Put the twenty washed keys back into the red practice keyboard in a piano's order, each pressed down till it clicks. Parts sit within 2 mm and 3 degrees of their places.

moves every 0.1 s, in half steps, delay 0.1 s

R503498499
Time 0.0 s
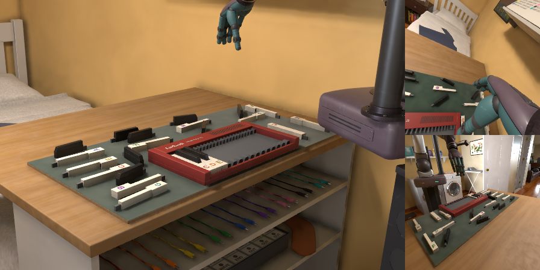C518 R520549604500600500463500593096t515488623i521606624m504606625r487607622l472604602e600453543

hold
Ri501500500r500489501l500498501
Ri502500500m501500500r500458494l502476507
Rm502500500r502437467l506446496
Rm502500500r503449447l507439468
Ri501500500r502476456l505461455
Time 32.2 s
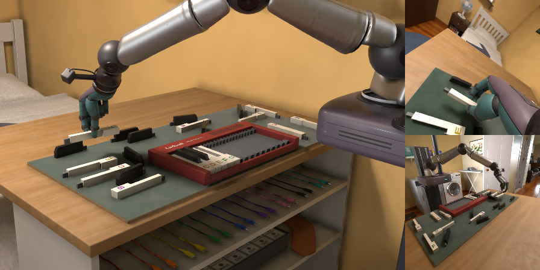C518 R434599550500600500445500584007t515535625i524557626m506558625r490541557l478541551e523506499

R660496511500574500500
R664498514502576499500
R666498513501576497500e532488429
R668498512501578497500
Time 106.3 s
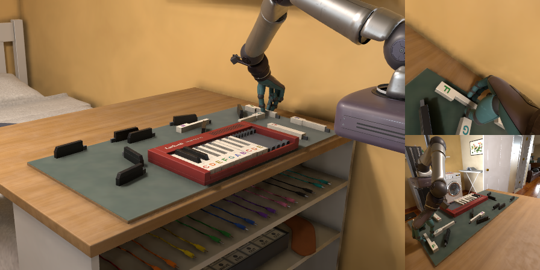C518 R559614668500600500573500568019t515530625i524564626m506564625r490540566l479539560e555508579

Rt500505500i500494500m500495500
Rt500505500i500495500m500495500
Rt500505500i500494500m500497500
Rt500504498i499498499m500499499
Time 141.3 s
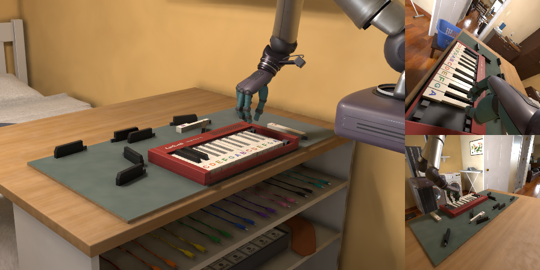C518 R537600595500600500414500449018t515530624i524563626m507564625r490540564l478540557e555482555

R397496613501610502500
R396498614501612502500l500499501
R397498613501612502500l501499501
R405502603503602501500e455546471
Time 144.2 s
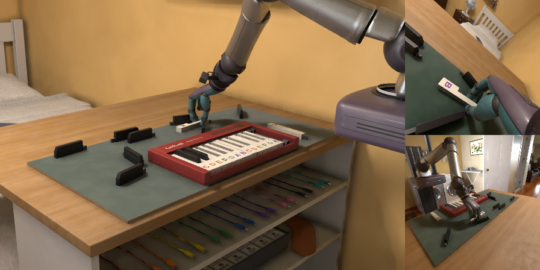C518 R500615629500600500424500565010t515534625i524558626m506559626r490540566l479539559e540504551

Rt501514495
Rt501514496i499494498m499492497r500500497l501500497
Rr500500497
Rl501501498
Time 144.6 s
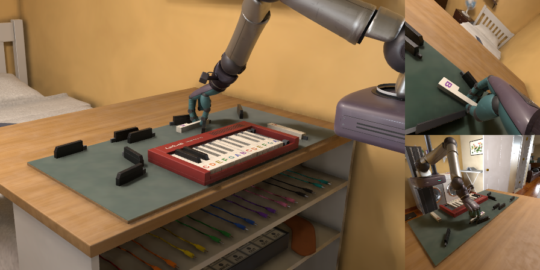C518 R500615629500600500424500565008t515536624i524558626m507558625r491540563l479539556e540504551

R502494499t501514495r499500497l500500498
R503484498
R503460498r500500497l500500498
R506428499500498500500e514458480
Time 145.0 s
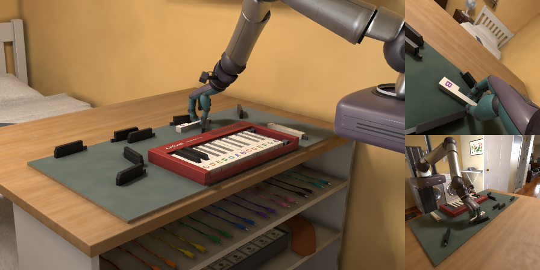C518 R500615629500600500424500565008t515536625i524558626m506558626r490540560l479540554e540503551

R514414492500490500500
R526420482500478500500i499493498r500501498l500501499
R547444465500458500500
R570470449500436500500
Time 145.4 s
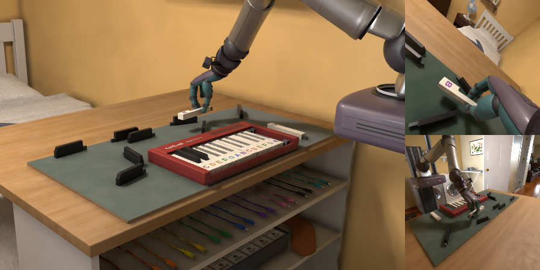C518 R502603628500600500421500561008t515536624i524558626m506558626r491540558l479540552e543495548

R590488432500418500500r499501499l500501499
R603496422498404501500
R610498415498396501500
R614498413498392501500r500502499
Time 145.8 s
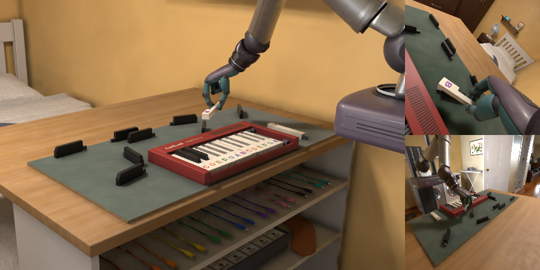C518 R515599618501600501403500524007t515536624i524558626m506558626r490541556l478542551e550487552

R614498413498394501500
R609500417497398499500
R599502424497408499500
R583504436497422499500
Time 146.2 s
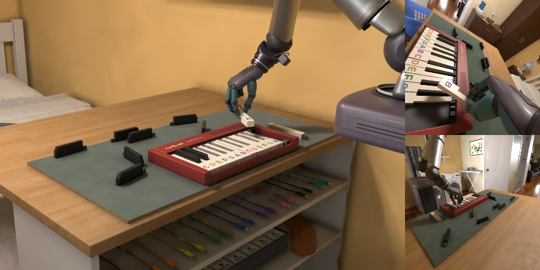C518 R533599604500600501407500464007t515536624i524558626m506558626r490543556l478542551e556483557

R564510450497442499500
R543520467497460499500
R527528479497476499500
R515532491
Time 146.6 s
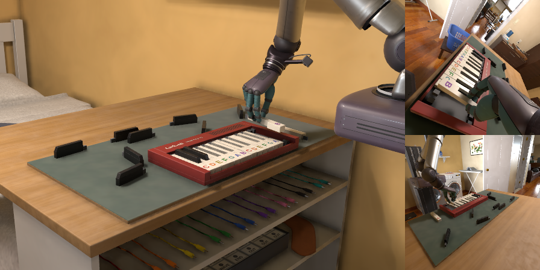C518 R545600595499600501427500432007t515536624i524558626m506558626r490543556l478542551e557483559

R507528496
R504520500
R502510499
hold
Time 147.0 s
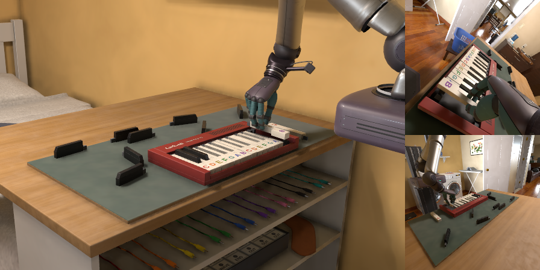C518 R546605594500600500430500428007t515536624i524558626m506558626r490543556l478542551e555487561

hold
hold
R499500503497498499500
R499502505494496501500
R497504507492498498500
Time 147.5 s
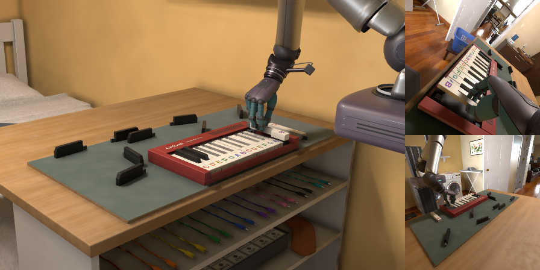C518 R546606594500600499431499428007t515536624i524558626m506558626r490543556l478542551e555487561

R499508505490500494500
R499512503490500492500
R501514502491500493500
R501514502t502513496i498493497
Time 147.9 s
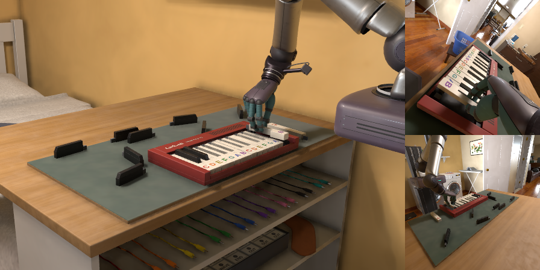C518 R546607594502600494431497428007t515536624i524558626m506558626r490543556l478542551e554490564

R503512501500500500500
R502508499
Rt501510497i499495498m500495498
R502502499t500503499i500498499m500498499
